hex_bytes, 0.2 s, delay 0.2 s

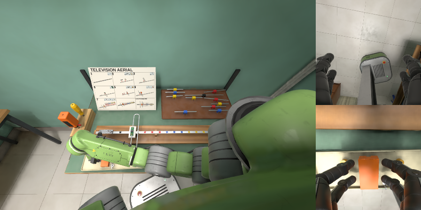R -290 721 154, 1 100 1, 100 -1 4, 51, tips 18 -33 146, 18 33 147, -18 34 146, -18 -34 147. L -483 623 -310, 0 100 0, -15 0 99, 126, tips 18 74 147, 18 -74 147, -18 -74 147, -18 74 147. Base. Head -25 55. Camera 757, 0 82 57, 100 0 0

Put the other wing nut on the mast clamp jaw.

8008008008008008009AE80080D8008007E58018007F3800800814800800800800800800800000800800800800800800800800800800800800800800800800800
